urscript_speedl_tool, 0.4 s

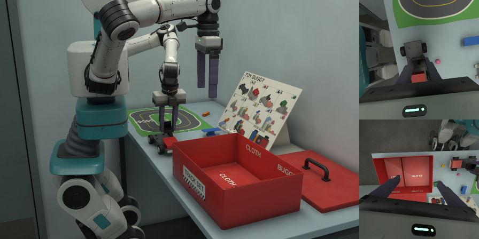R 84 270 1164, 0 100 0, -19 0 98, 128. L -53 515 1496, -7 98 18, 93 0 36, 41. Base. Camera 1375, 0 30 95, 100 1 0

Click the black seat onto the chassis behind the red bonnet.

speedl(in_tool([0.000, 0.000, 0.000, 0.00, 0.00, 0.00]), a=5) # right
rq_move(0) # right
speedl(in_tool([-0.053, -0.034, 0.022, 0.01, 0.00, -0.03]), a=5) # left
rq_move(193) # left
set_base([0.000, 0.000, 0.000])
